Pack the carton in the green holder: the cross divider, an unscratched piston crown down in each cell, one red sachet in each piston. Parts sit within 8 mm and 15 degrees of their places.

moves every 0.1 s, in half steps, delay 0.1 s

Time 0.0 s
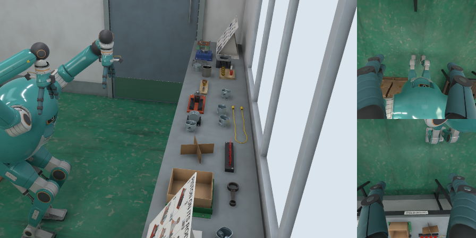C529 R368677596500600500511500599126t500425646i512574647m488574647e308656572 L418686686500600499489499401126t500575645i512426647m488426647e397663749

hold
R500496500 L500496500
R498488500e495486505 L498488500e498488500
R498478500e493474505 L498476500e494476501
R498468500e494466503 L498466500e492466499
R498460500e498462502 L500460500e492462497
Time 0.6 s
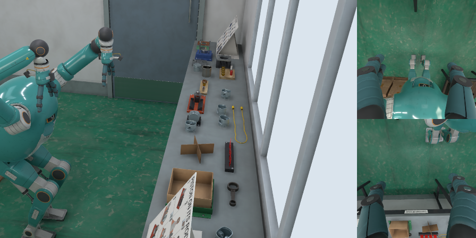C529 R368673596500600500511500599126t500425646i512574647m488574647e307653573 L418682686500600499489499401126t500575645i512426647m488426647e396660749

R500452500500500498500e499458504 L500450500500500498500e491456495
R500448500e499456506 L500448500e489454493
R500454500e501458504 L498454500e491458495
R500460500e500460502 L498460500e494460497
R500460500e498460500 L500460500e492460497
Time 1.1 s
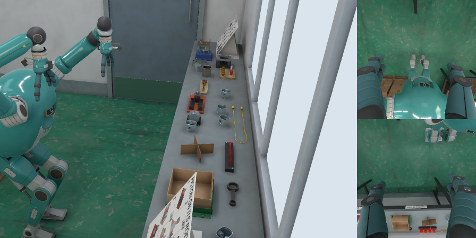C529 R367660596501600499511500599126t500425646i512574647m488574647e307642574 L417669687501600499489499401126t500575645i512426647m488426647e393648748

R498462500e498460500 L500460500e492458497
R498460500e498460500 L500460500e492458497
R500460500e498460500 L500460500e494460497
R500458500e500460498 L500458500e492458497
R498456500e500458498 L498456500e490456497
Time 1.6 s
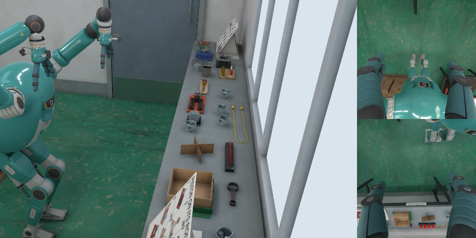C529 R367649596501600499511500599126t500425646i512574647m488574647e307631574 L417657687501600499489499401126t500575645i512426647m488426647e391637747

R498458500e497458496 L498458500500500498500e492458497
R498458500500500498500e497458496 L498458500e492458497
R500458500e495458497 L498458500e492458497
R500456500e496454501 L500456500e489456495
R498460500e494454501 L500458500e489458495
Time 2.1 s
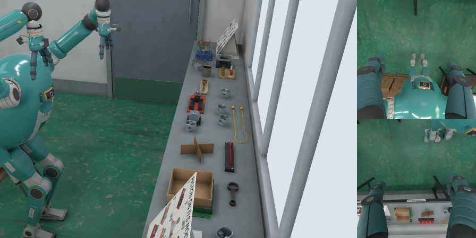C529 R367637596501600499511500599126t500425646i512574647m488574647e306619574 L417645687502600499489499401126t500575645i512426647m488426647e389625746

R498462500e492454501 L498460500e489458495
R500462500e492452501 L500462500e487460494
R502460500e492450503 L500462500e485460492
R504466499e491450505 L502468500e483462492
R504476499500500502500e491452505 L504480499500500502500e483466492
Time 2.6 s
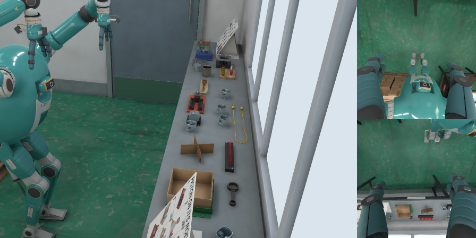C529 R366626596501600499511501599126t500425646i512574647m488574647e304606575 L417634687502600499489499401126t500575645i512426647m488426647e385614745

R506490499e498468502 L508492499e489480491
R508500499500500502500e506490499 L508504499500500502500
R508506499 L506510501
L502498500
hold
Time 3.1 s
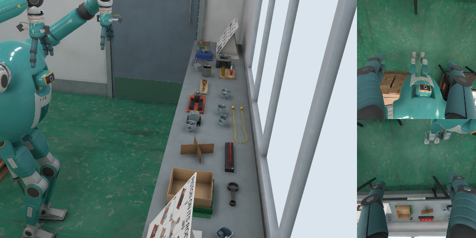C529 R369625596499600499511501599126t500425646i512574647m488574647e305599575 L419634686499600499489499401126t500575645i512426647m488426647e384610743

hold
hold
hold
hold
hold
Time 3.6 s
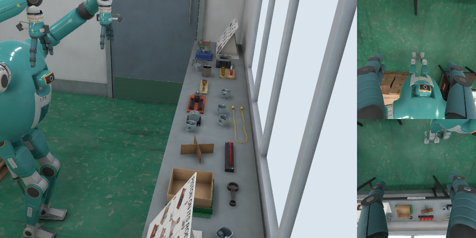C529 R368625596500600499511501599126t500425646i512574647m488574647e305599575 L418634686500600499489499401126t500575645i512426647m488426647e383610743

hold
hold
R487510482 L490516501500488500500t500496500i500504500m500504500e498498516
R477522463 L480534505500474500500t500488500i500512500m500512500e493492535
R467532448 L476544505500466502500t500488500i500512500m500512500e485486540
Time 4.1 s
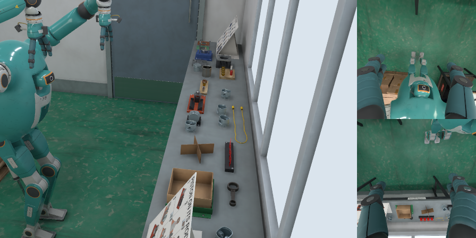C529 R366626594500600499511501599126t500425646i512574647m488574647e304600574 L417636687500600499495499400126t500572646i512429647m488429647e383610744

R459538439 L474546504500462502500t500490500i500511500m500511500e487488536
R461540437e465556448 L474546504500464502500t500493500i500511500m500511500e491496534
R465542440e457544468 L476548505500466502500t500495500i500511500m500511500
R464536444e453536478 L479544507500466500500t500495500i500511500m500511500
R464532446e446524489 L478538505500468500500t500494500i500511500m500511500
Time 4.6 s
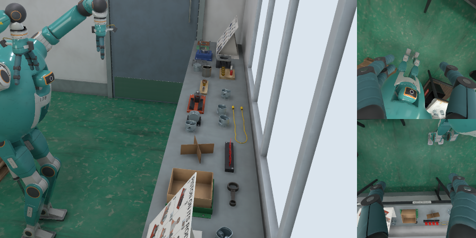C529 R356637578500600500511500599126t500425646i512574647m488574647e295614560 L410649688499600500528500404092t500558646i512448647m488448647e381608754

R464536444e438512505 L476540503500468502500t500492500i500511500m500511500
R461540439e433508513 L476544505500464502500t500491500i500511500m500511500
R459542435e436508517 L476550505500462502500t500491500i500512500m500512500
R459542435 L475548506500462500500t500491500i500512500m500512500e502510518
R461542435 L475548506500464500500t500491500i500512500m500512500
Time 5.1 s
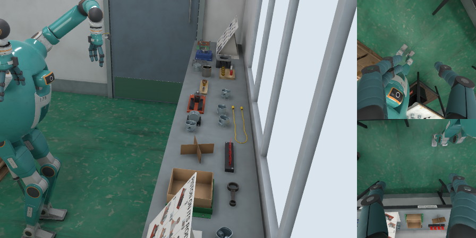C529 R346648561500600500511500599126t500425646i512574647m488574647e279618561 L404662689498600499558501419064t500546646i512465647m488465647e380609760

R461540437e457518510 L475548506500464502500t500492500i500513500m500513500
R466536444 L475550506500462502500t500489500i500513500m500513500
R476526459 L474550504500462502500t500488499i500506499m500506499
R485514476 L476548505500462502500t500487499i500506499m500506499
R495506491 L477548507502462502500t500487500
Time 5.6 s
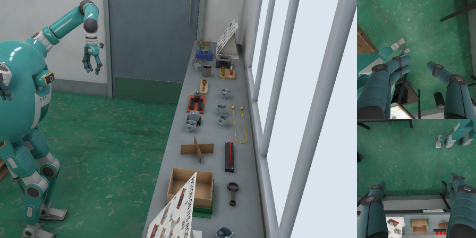C529 R337657547499600500511500599126t500425646i512574647m488574647e268622564 L397675691497600499583502444032t500530646i512481647m488481647e380612764

L475550506502462502500t500495500i500502500m500502500
R500500500 L474550504500462502500t500490496i500510497m500510497
L474548504500462502500t500495500i500501501m500501501
L475548506502464502500t500491497i500505498m500505498e500498500
L475550506502464500500t500502501i500496501m500496501e501498492
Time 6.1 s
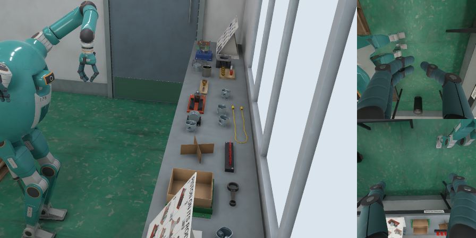C529 R336657547499600500511500599126t500425646i512574647m488574647e267622564 L390689692496600499597504477012t500517644i512487646m488487646e381613765

L476550505502462500500t500502501e503500494
L475550506500462502500
L476548505500462502500
L476544505502464502500
L480538503502470502500
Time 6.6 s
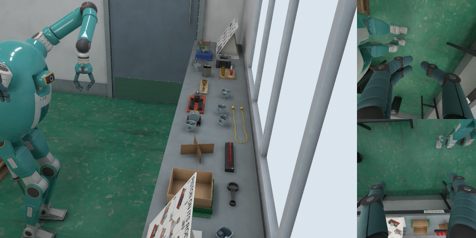C529 R336657547499600500511500599126t500425646i512574647m488574647e268622564 L383703694495600499599505512016t500518645i512484646m488484646e382614763

L486526502500480500500
L494512503500490500500
hold
L500500500
hold
B501500500
B505499499
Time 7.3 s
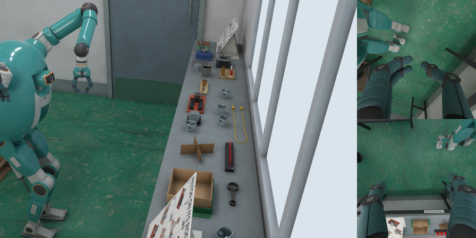C529 R336657547499600500512500599126t500425646i512574647m488574647e268622564 L381707694495600499597506525016t500518645i512484646m488484646e383615762

B511497498
B518494497
B524492496
B530491495
B535490495
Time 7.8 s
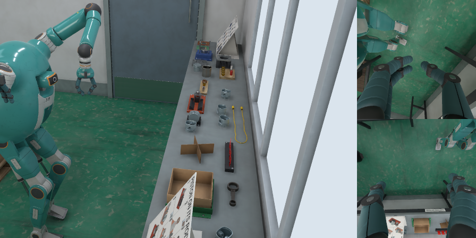C529 R342657543500600500512500599126t500425646i512574647m488574647e273622561 L388707690495600499597505524016t500518645i512484646m488484646e391615758

B540488494
B545486493
B550485491
B555484491
B558483491
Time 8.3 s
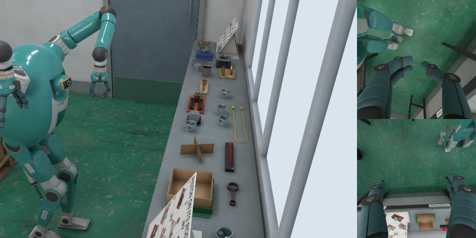C529 R360657533500600500515500599126t500425646i512574647m488574647e292622553 L410707679495600499598505521016t500518645i512484646m488484646e414615746

B561482490
B563481489
B566480489
B568479489
B569479489
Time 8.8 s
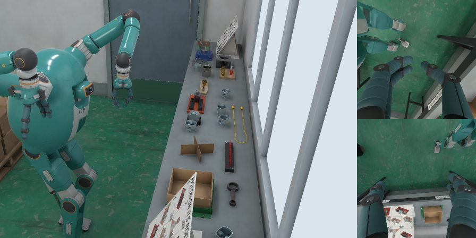C529 R387657517500600500519500598126t500425646i512574647m488574647e320622539 L442707661495600499598505517016t500518645i512484646m488484646e449615728

B569479489
B569479489
B569479489
B567479489
B566480489
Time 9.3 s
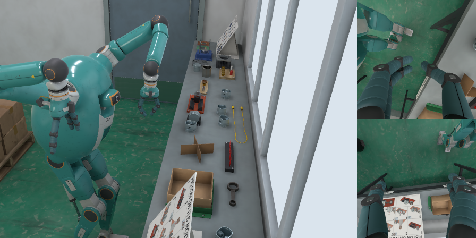C529 R416657497499600500523500597126t500425646i512574647m488574647e350622522 L477707639495600499599505513016t500518645i512484646m488484646e487615705

B564481489
B561482490
B557483491
B553484492
B550485492
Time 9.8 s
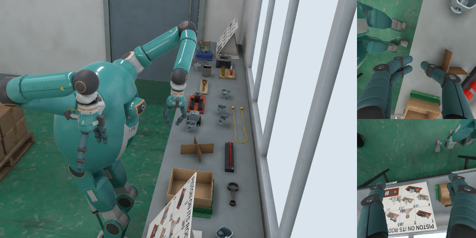C529 R442657479499600500527500596126t500425646i512574647m488574647e376622506 L509707617494600500599506509016t500518645i512484646m488484646e521615684

B545486492
B540488493
B535489495
B529491496
B523493496
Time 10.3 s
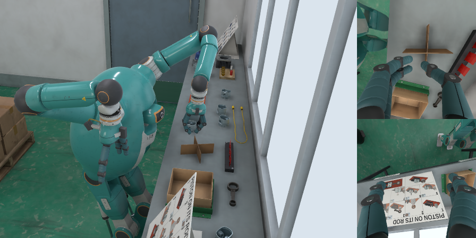C529 R459657465499600500529500596126t500425646i512574647m488574647e394622494 L530707602494600500600506507016t500518645i512484646m488484646e544615668

B517495497
B511497498
B505499499
hold
hold
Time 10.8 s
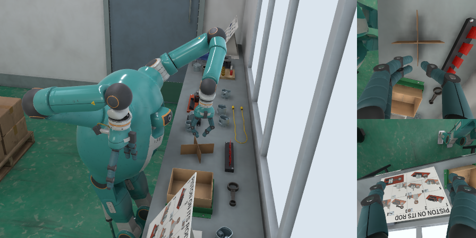C529 R465657460499600500530500595126t500425646i512574647m488574647e401622490 L537707596494600500600506506016t500518645i512484646m488484646e552615662

hold
hold
hold
hold
hold
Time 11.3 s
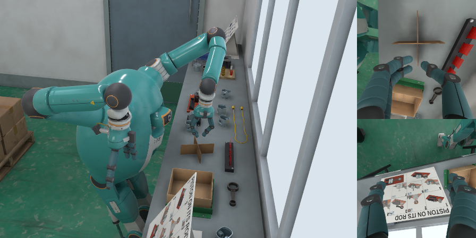C529 R465657460499600500530500595126t500425646i512574647m488574647e401622490 L537707596494600500600506506016t500518645i512484646m488484646e551615662

L498522500500498500500
L498548502500494500500
L498566502500492500500
L500572502500492500500
L500568502500492500500
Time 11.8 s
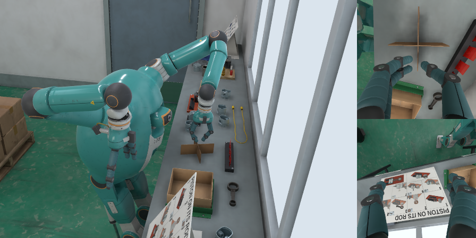C529 R465657460499600500530500595126t500425646i512574647m488574647e401622490 L536716597494600500599506509016t500518645i512484646m488484646e554618659

L500556500
L500542500e509518481
L500530500
L500514500
hold
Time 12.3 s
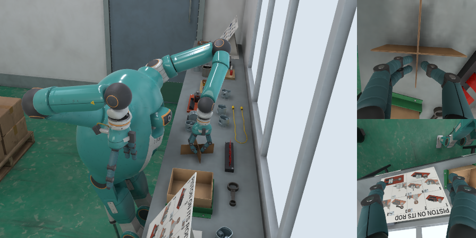C529 R465657460499600500530500595126t500425646i512574647m488574647e401622490 L536730597494600499599506513016t500518645i512484646m488484646e558626653

hold
hold
Lt500496500i500504500m500504500
hold
Lt500496500i500504500m500504500
Lt500496500i500504500m500504500
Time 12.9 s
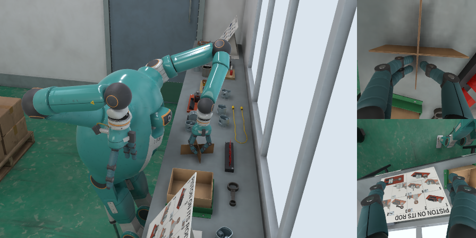C529 R465657460499600500530500595126t500425646i512574647m488574647e401622490 L536731597494600499599506513011t500515645i512487646m488487646e558626653

Lt500496500i500504500m500504500
Lt500496500i500504500m500504500
Lt500496500i500504500m500504500
Lt500496500i500504500m500504500
L500490500t500499500i500501500m500501500
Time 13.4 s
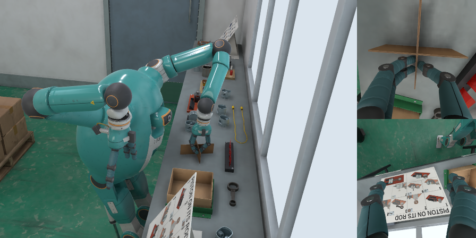C529 R465657460499600500530500595126t500425646i512574647m488574647e401622490 L536731597494600499599506513001t500510645i512492646m488492646e558626653

L500472500t500497498i500503498m500503498
L500446500500498500500t500493496i500505497m500505497
L500422500t500491496i500506497m500506497
L499408490500498500500
L496408474500498500500i500506498m500506498
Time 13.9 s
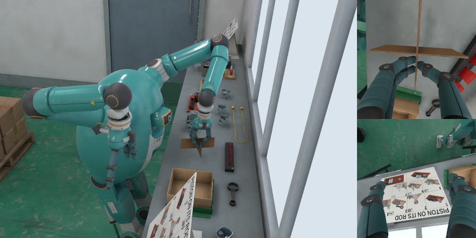C529 R465657460499600500530500595126t500425646i512574647m488574647e401622490 L536720597495600499599505514000t500508645i512493646m488493646e555620658

L495424448500498500500e478462473
L491452420
L489476403502498500500
L490492398500496500500
L490498398
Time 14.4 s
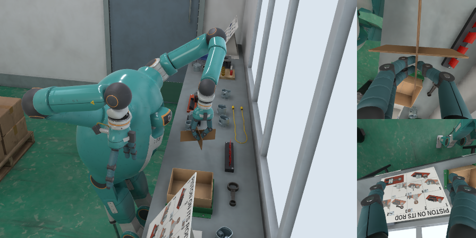C529 R465657460499600500530500595126t500425646i512574647m488574647e401622490 L534702581495600500599505516000t500508645i512493646m488493646e550612648

L488500397500498500500
L488500397500496500500
L488502397
L488502397498498498500
L488504397498498498500
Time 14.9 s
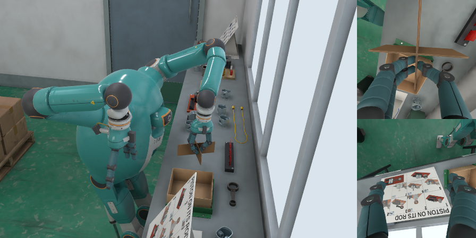C529 R465657460499600500530500595126t500425646i512574647m488574647e401622490 L530702552494600500598506519000t500508645i512493646m488493646e546618622

L489510405
L490518415498498500500
L495522432
L496524458500498498500
L499518478
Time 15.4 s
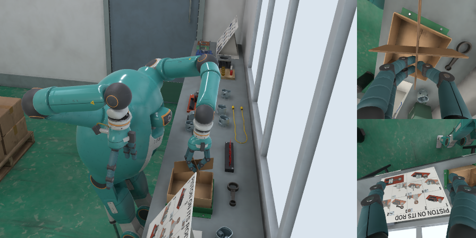C529 R465657460499600500530500595126t500425646i512574647m488574647e401622490 L527706528494600499598506520000t500508645i512493646m488493646e537628601

hold
L500500500498500500500
hold
L500500500
L497504492
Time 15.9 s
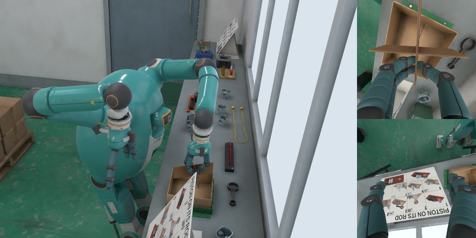C529 R465657460499600500530500595126t500425646i512574647m488574647e401622490 L527708526495600499598505521000t500508645i512493646m488493646e536630599

L493510479
L490522475
L492534483
L495540493500502500500
L497540496500508500500
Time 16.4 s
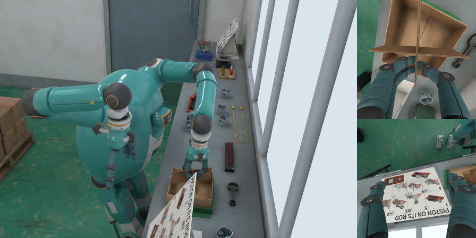C529 R465657460499600500530500595126t500425646i512574647m488574647e401622490 L525713522495600499598505521000t500508645i512493646m488493646e533635594

L498540498500518500500
L494542501502528500500
L492540499502532500500
L492538499502532502500
L494532501500526502500
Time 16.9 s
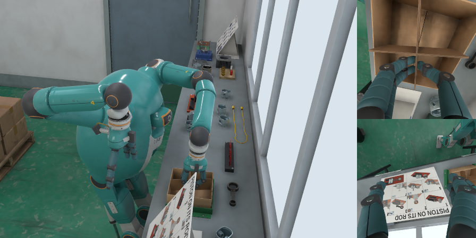C529 R465657460499600500530500595126t500425646i512574647m488574647e401622490 L524724521494600501600506502000t500508645i512493646m488493646e533642592

L494524501500518500500
L498516500500510500500
hold
hold
hold
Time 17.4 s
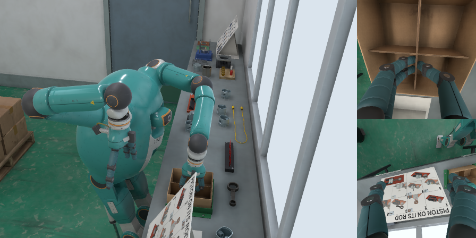C529 R465657460499600500530500595126t500425646i512574647m488574647e401622490 L523730521494600503599506487000t500508645i512493646m488493646e533647590

Lt500496499i500503499m500503499
Lt500501500i500501500m500501500
Lt500501500i500498500m500498500
Lt500502500i500497500m500497500
Lt500503500i500496500m500496500
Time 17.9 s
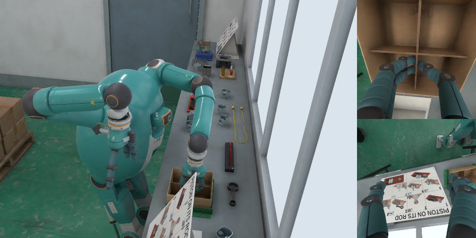C529 R465657460499600500530500595126t500425646i512574647m488574647e401622490 L523730521494600502599506487001t500510645i512491647m488491646e533647590

Lt500504500i500496500m500496500
hold
Lt500502500i500498500m500498500
hold
Lt500501500i500499500m500499500
L500494500
L498484500
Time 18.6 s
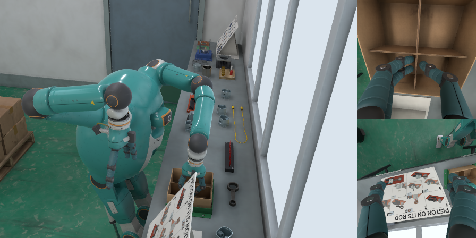C529 R465657460499600500530500595126t500425646i512574647m488574647e401622490 L523730521494600502599506487010t500514645i512487647m488487646e533647590

L500464502500502500500
L503442508500506500500
L508434529500516500500
L519440562500526498500
L528458589500532498500
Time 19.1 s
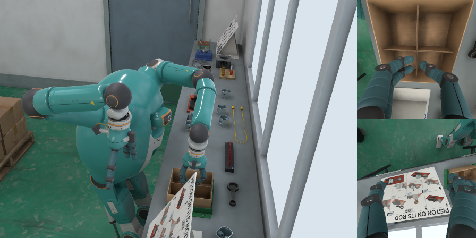C529 R464657460499600500530500595126t500425646i512574647m488574647e401622490 L523718524494600502598506481011t500515645i512486647m488486647e535639594

L534480600500534498500e554456585
L535494604500534500500e551466590
L533498606500534500500e547474594
L533502606500534500500e541482593
L533502605500534498500
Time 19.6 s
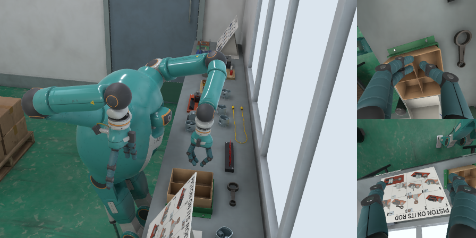C529 R465657460499600500530500595126t500425646i512574647m488574647e401622490 L533712550497600502588503452011t500515645i512486647m488486647e549627618

L533500605502534498500
L533500605502534498500
L535500604502534500500
L535500606502534500500
L533500606502534498500
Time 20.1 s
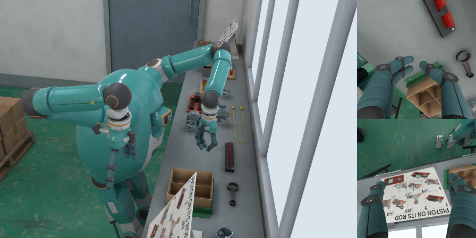C529 R465657460499600500530500595126t500425646i512574647m488574647e401622490 L542712579500600502568502426011t500515645i512486647m488486647e557625645

L533500605502534498500e493498608
L532500603502534498500e485500607
L532500603502534498500e477504608
L535500604502534500500
L535500604502534500500
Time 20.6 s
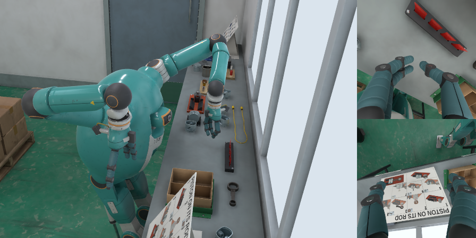C529 R465657460499600500530500595126t500425646i512574647m488574647e401622490 L552712608503600502541501409011t500515645i512486647m488486647e554625676

L533502606502534498500
L533500605502534498500
L534500602504534497500e441516587
L534500602504536497500e434510578
L535500604502536498500
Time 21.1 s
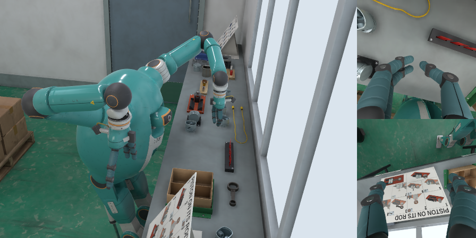C529 R465657460499600500530500595126t500425646i512574647m488574647e401622490 L562712636505600502510501401011t500515645i512486647m488486647e541631704

L533502605502534498500
L535500604504534497500
L535502604504534497500
L532506599504534497500
L529514591504532497500
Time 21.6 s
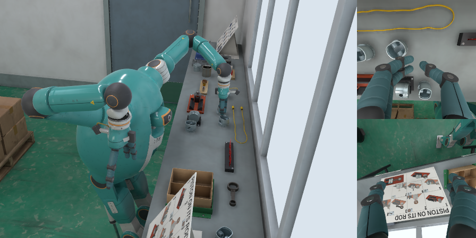C529 R465657460499600500530500595126t500425646i512574647m488574647e401622490 L572713665508600502478503402011t500515645i512486647m488486647e522636722

L524520571504526497500
L516522546502518498500
L510516525502510498500
L503508510502504500500
hold
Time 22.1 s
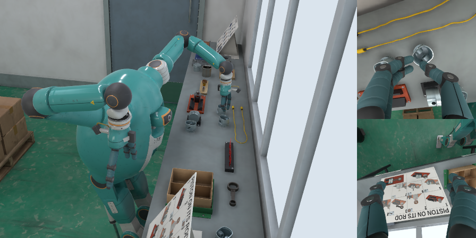C529 R465657460499600500530500595126t500425646i512574647m488574647e401622490 L577717682510599502459506409011t500515645i512486647m488486647e515638726

hold
hold
L501500496500516500500t500503500i500497500m500497500
L503498494500530502500
L503498495500534502500
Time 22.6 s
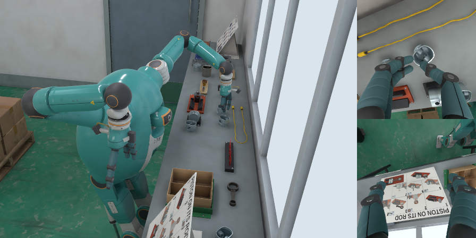C529 R465657460499600500530500595126t500425646i512574647m488574647e401622490 L578717682510599501451506413014t500516646i512485647m488485646e515638726

L503500495500536502500
L503500495500536502500
L503500494500534502500
L503500495500534502500
L505498495498536502500
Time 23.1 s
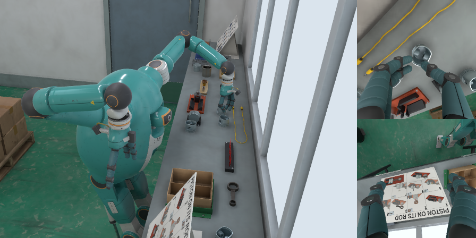C529 R465657460499600500530500595126t500425646i512574647m488574647e401622490 L578717680508600499425505434017t500518646i512483647m488484647e517638725

L505498493498536500500
L503500494500534500500
L503500495500534500500
L503500495500534500500
L503500495498536500500
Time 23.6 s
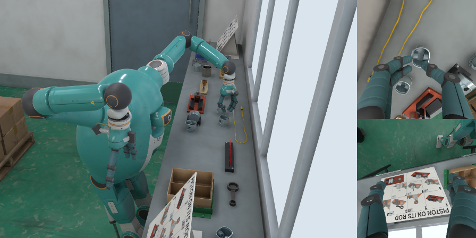C529 R465657460499600500530500595126t500425646i512574647m488574647e401622490 L580717679507600496408505462017t500518646i512483647m488483647e518638725

L503500494498536500500
L503498494500534500500
L503498495500534500500
L503500495498534500500
L503500495498534498500
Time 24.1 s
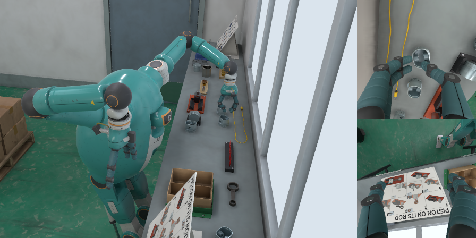C529 R465657460499600500530500595126t500425646i512574647m488574647e401622490 L580717677505600493400504494017t500518646i512483647m488483647e519638724

L503500495498536498500
L503500494498536498500
L505498493498534498500
L505498495500532498500
L502500498500520500500e505494493
